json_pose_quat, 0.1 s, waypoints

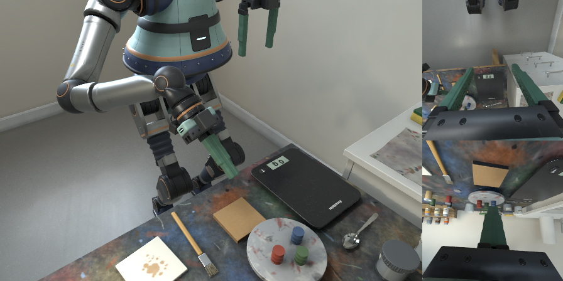R 598 -246 115, 77 14 -62, -13 99 6, 0. L 411 -21 270, 0 0 -100, 0 100 0, 80. Camera 950 -560 570, -63 47 -62, 59 80 0
{"right": {"position": [0.598, -0.246, 0.115], "rotation": [0.432, -0.047, 0.899, 0.054], "gripper": 0.000}, "left": {"position": [0.411, -0.021, 0.270], "rotation": [0.000, -0.001, 1.000, 0.000], "gripper": 0.080}}

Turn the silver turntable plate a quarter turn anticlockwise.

{"right": {"position": [0.666, -0.218, 0.119], "rotation": [0.413, -0.049, 0.908, 0.047]}, "left": {"position": [0.411, -0.021, 0.269]}}
